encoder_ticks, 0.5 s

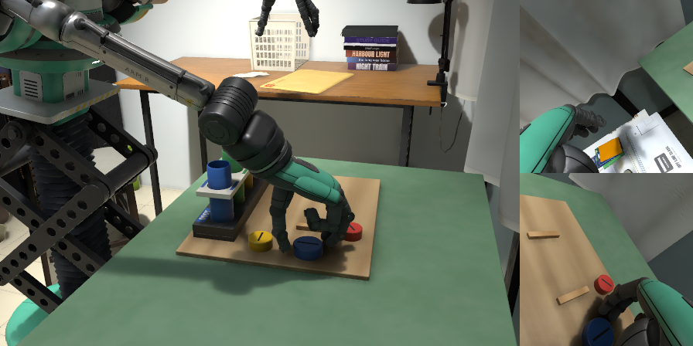R joints -68 130 45 66 142 -31 -45, 638 -361 30, -1 -1 -100, 86 52 -1, 48, tips 15 15 125, 24 78 126, 6 78 125, -10 40 66, -21 39 59. L joints 97 56 -70 123 64 -89 63, 494 154 240, 0 0 -100, -100 0 0, 96, tips 15 12 123, 21 -106 124, 4 -106 125, -13 -107 122, -28 -104 102. Torso joints 209. Camera 736 -928 378, -25 88 -40, 96 26 -3
1278,3524,2558,2799,3663,1692,1538,48,15,15,125,24,78,126,6,78,125,-10,40,66,-21,39,59,3147,2689,1249,3450,2781,1030,2767,96,15,12,123,21,-106,124,4,-106,125,-13,-107,122,-28,-104,102,209

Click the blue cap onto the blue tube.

1279,3538,2531,2792,3707,1706,1509,32,15,23,125,24,68,126,6,69,125,-10,40,66,-21,39,59,3147,2689,1249,3449,2781,1030,2767,96,15,12,123,21,-106,124,4,-106,125,-13,-107,122,-28,-104,102,209
